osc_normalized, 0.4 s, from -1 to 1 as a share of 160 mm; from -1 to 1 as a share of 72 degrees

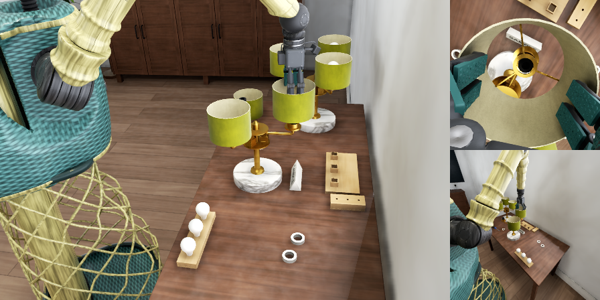R 726 -346 361, 0 -1 -100, -48 -87 0, 98. Base. Camera 0 -1370 937, 35 77 -53, 89 -46 -7

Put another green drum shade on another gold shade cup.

[-0.006, 0.000, -0.059, 0.000, 0.000, 0.000, -0.77, 0.000, 0.000, 0.000]
